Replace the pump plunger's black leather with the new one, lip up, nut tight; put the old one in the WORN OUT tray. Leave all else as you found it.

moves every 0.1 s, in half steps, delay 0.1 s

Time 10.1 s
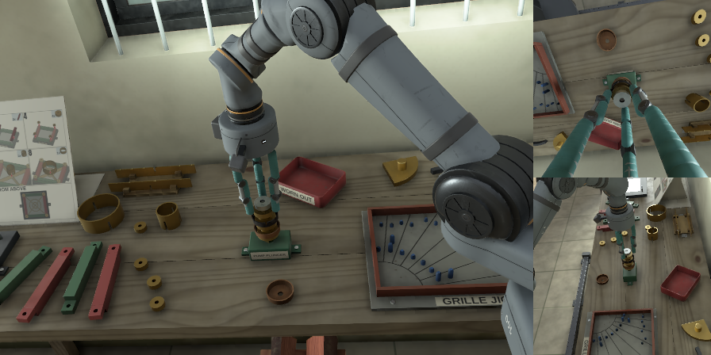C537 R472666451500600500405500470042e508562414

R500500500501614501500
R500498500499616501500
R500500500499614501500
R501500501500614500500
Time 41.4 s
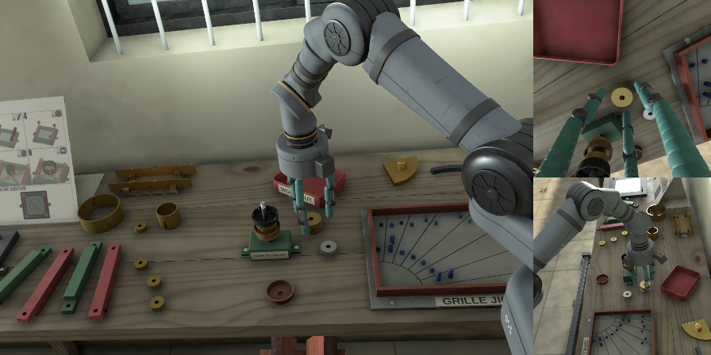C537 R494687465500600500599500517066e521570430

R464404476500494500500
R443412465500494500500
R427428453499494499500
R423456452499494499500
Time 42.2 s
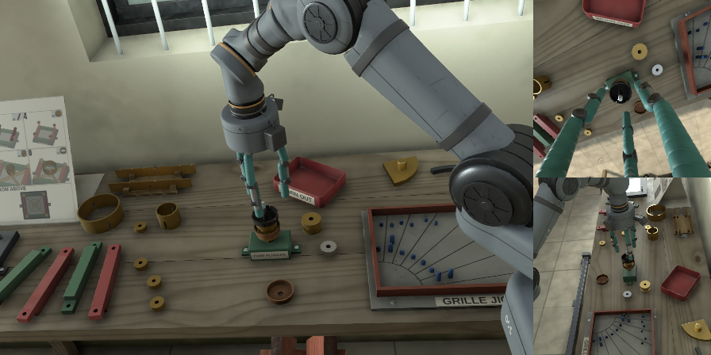C537 R472666451501600500597499524066e510564417

R501540501
R500526500
R499512499
R500504500
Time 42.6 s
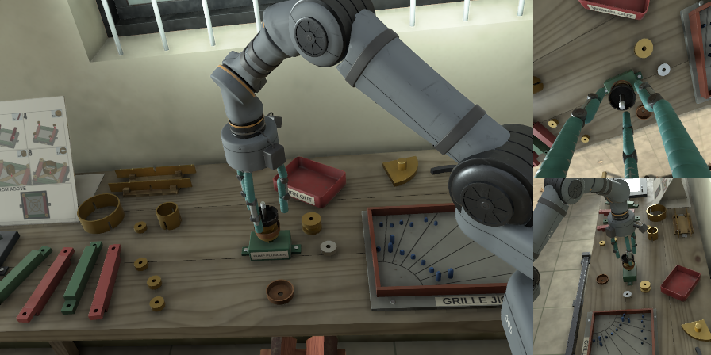C537 R472673451501600500597499524066e509567418

hold
hold
hold
hold
R500500500500500500482
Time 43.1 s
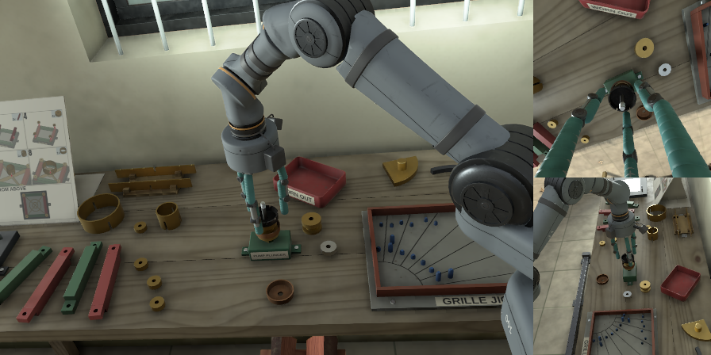C537 R472674451500600500597500524066e509567419

hold
hold
hold
hold
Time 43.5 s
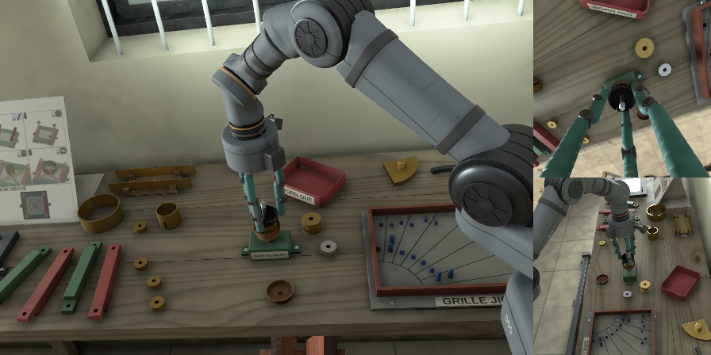C537 R472674451500600500597500524052e509567419

hold
R500492500500500500495
R501476499
R501454499
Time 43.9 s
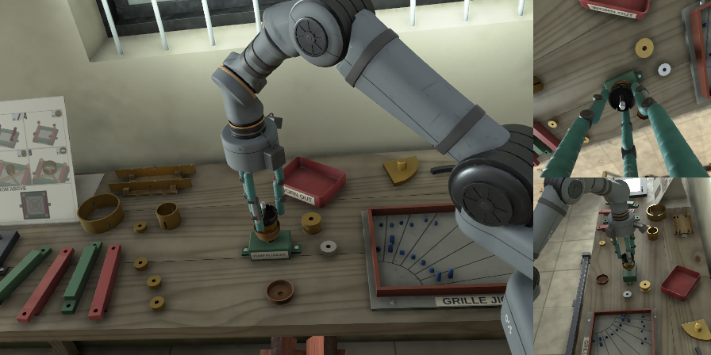C537 R472671451500600500597500524051e510565418

R501432499
R507420507500502500500
R515416522500504500500
R529434546501508501500
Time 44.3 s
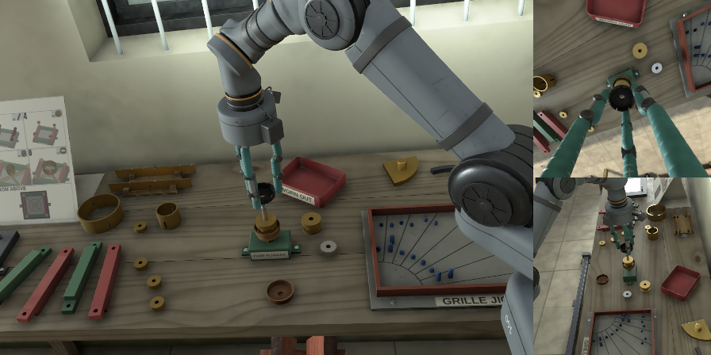C537 R474655453500600501597500523050e514558415

R547466574501512501500
R557498591503514503500
R559524596506516503500
R556542593506518503500
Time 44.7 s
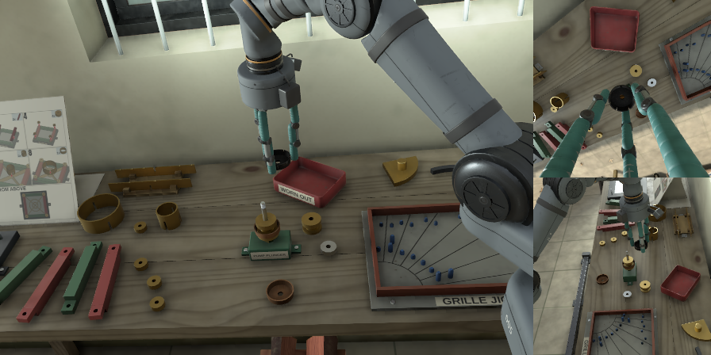C537 R485652471498600503599502513050e522561425

R552552588506518503500
R548564584506516503500
R546572580507516505500
R540578572507514505500
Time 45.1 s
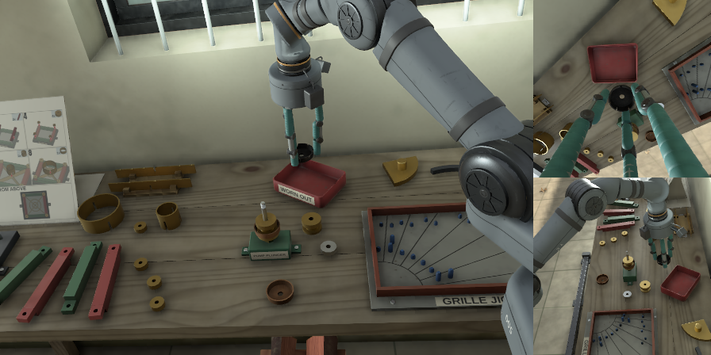C537 R496666489497600506600504500050e527573437

R530582559506512503500
R519574545504508502500
R506552524504504502500
R500530508
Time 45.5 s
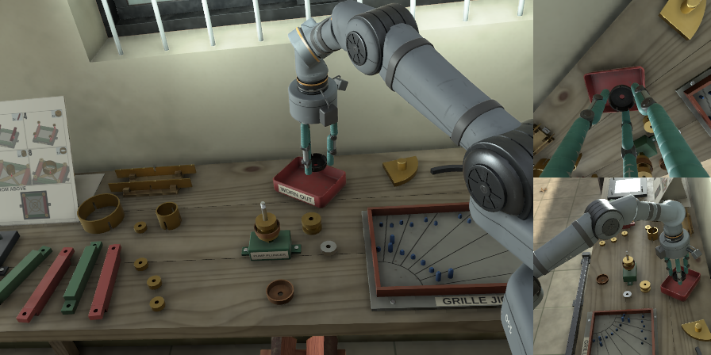C537 R501681499495600508600505493050e529587443

R499512501
R500504500
hold
hold
hold
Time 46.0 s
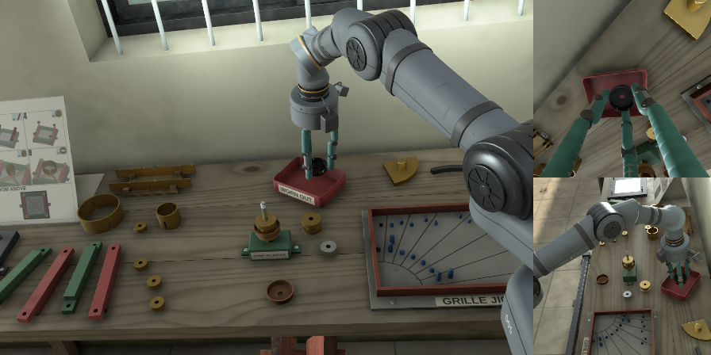C537 R501683500495599509600505493050e529588444

R494504505501508501500
R488508511503514503500
R488522511504514504500
R490536510504510504500
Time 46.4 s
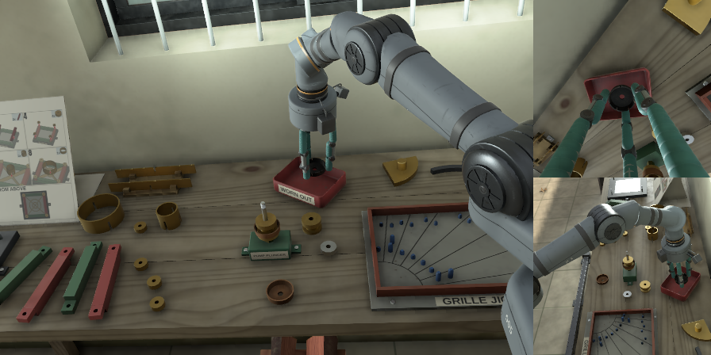C537 R499686501494599511599507485050e528590444

R494540508503506503500
R495536507
R498526504
R500516503
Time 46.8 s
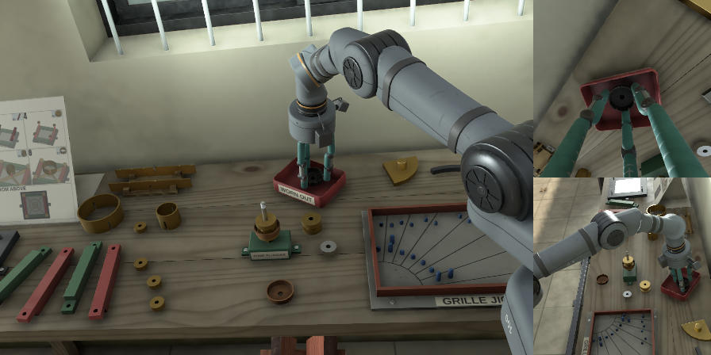C537 R498693502493599512598509483050e528597445

hold
hold
R500500500
hold
R500500500500500500510
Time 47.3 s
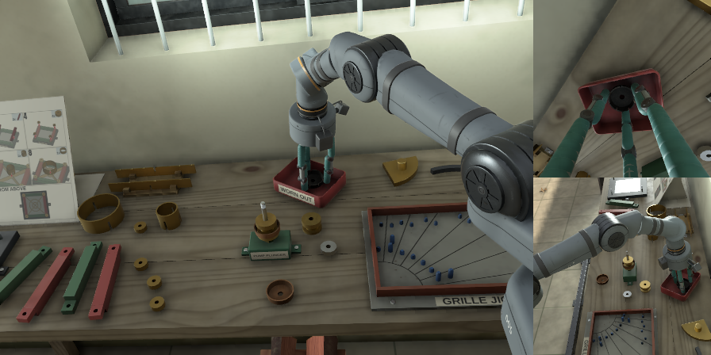C537 R498694503493599513598509483050e528598445

R500500500500500500508
hold
hold
hold
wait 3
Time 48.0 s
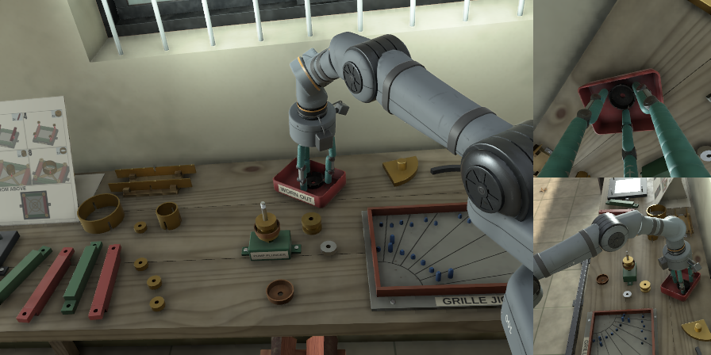C537 R498694503493599513598509483058e528598445

R500498500
R500484497
R502468496
R503446492
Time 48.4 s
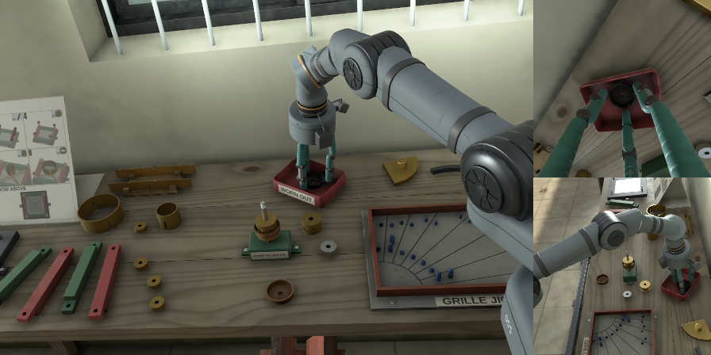C537 R498691502493599513598509483058e528594444

R503430483
R495424459497500500500
R486428432496500498500
R477440410494500497500e491412449
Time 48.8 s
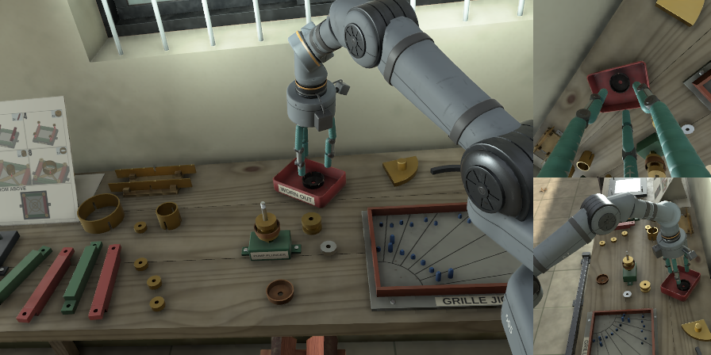C537 R497675494493599512598509483058e528576438

R470452400494500497500e488424446
R470464397494500497500
R469472393493498495500
R466480390493498495500
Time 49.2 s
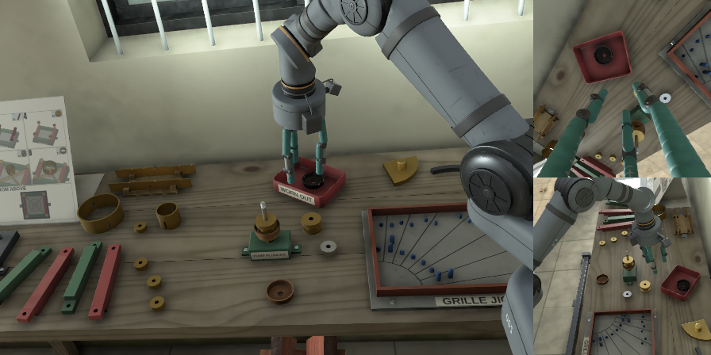C537 R491666472495599509598506483058e525560425

R465486391493500495500
R466494393492500497500
R466502390493500498500
R467516391493500498500
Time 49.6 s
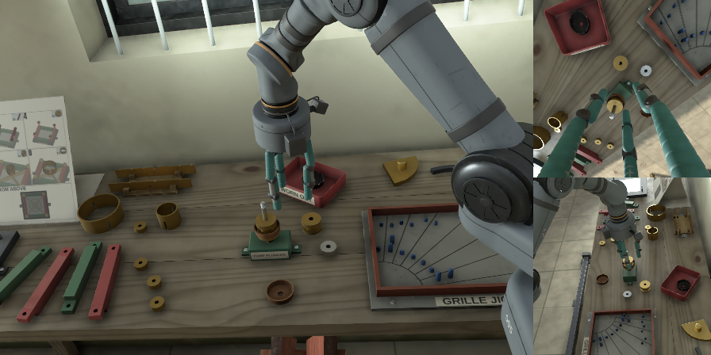C537 R484664447497600505598504482058e519552412

R467528397493500495500
R468546404494500497500
R472562414496500498500
R481576436496500498500
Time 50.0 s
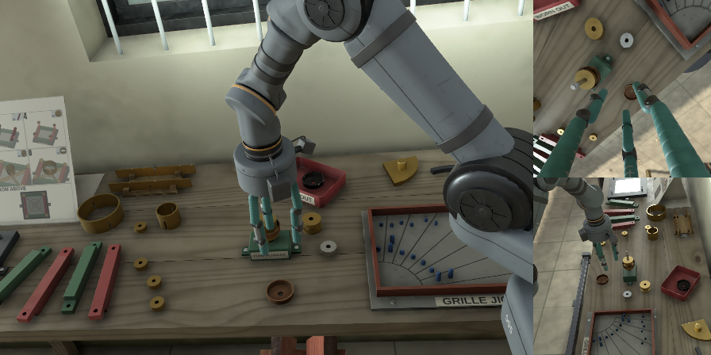C537 R477674426499600502598501482058e509554404

R487580460496500498500
R494564481
R497540494
R499518499
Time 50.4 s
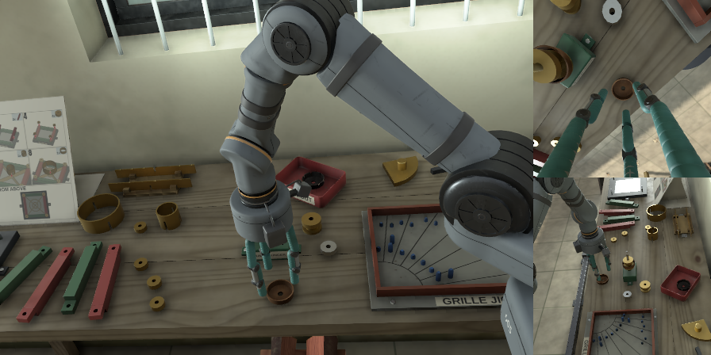C537 R476688421500600500598500482058e501563405

R500506500499500501500
hold
hold
hold
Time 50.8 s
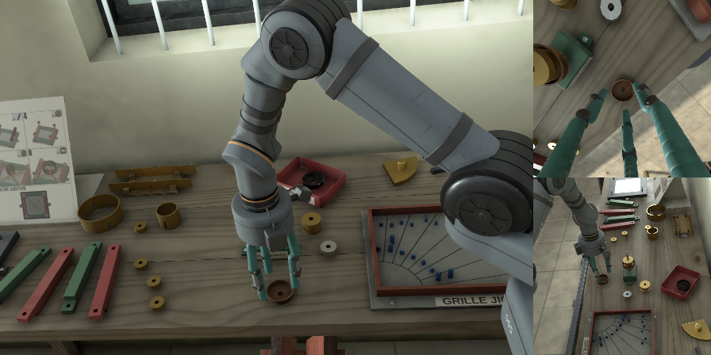C537 R476689420500600500598500482058e500563406

hold
R503514500500500500510
R507528502
R506532503
R503530500
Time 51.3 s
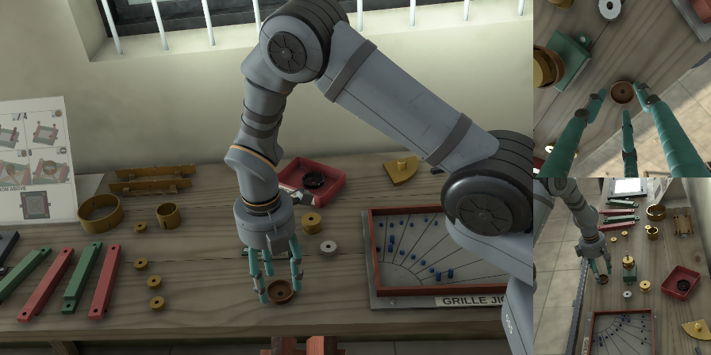C537 R476693421500600500598500482067e499567407

R500518500
R500506500
hold
hold
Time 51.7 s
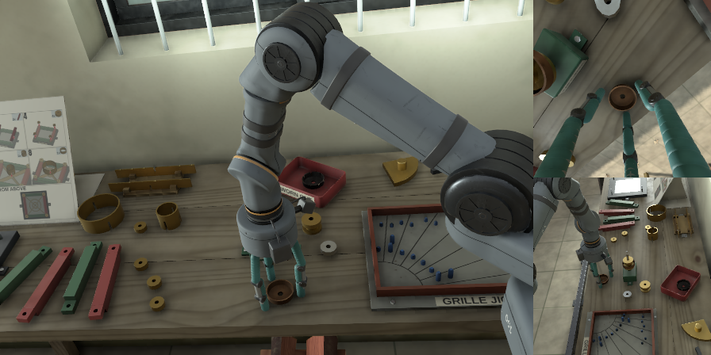C537 R477696421500600500598500482068e498569408

hold
R500502500500500500479
hold
hold
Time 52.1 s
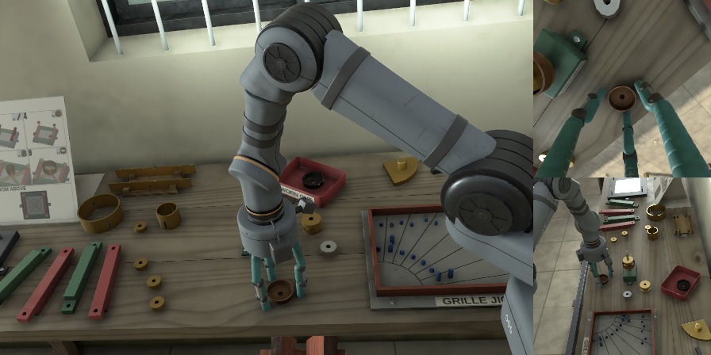C537 R477696421500600500598500482060e498569408

hold
hold
hold
R500496500500498500496
